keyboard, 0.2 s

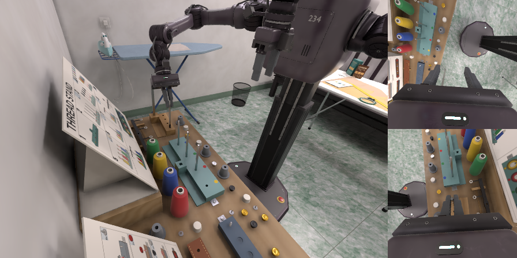R -76 388 685, 24 82 -52, -91 0 -41, 7. L 213 180 531, 0 100 0, 76 0 65, 60. Base. Camera 539, 4 60 80, 100 -7 0

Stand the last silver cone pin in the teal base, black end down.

R> a2 r22 s6 e1 x7
